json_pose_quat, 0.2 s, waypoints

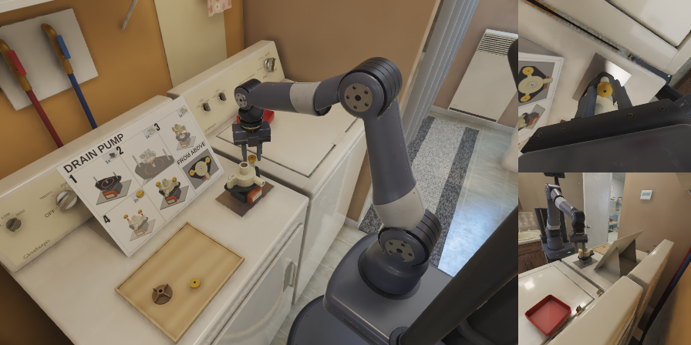R 558 13 119, 0 0 -100, -63 -77 0, 34. Camera 42 553 757, 49 -54 -69, -75 -67 0
{"arm": {"position": [0.558, 0.013, 0.119], "rotation": [0.001, 0.942, -0.337, 0.001], "gripper": 0.034}}

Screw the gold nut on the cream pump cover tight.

{"arm": {"position": [0.557, 0.013, 0.120], "rotation": [0.001, 0.993, -0.116, 0.001], "gripper": 0.021}}
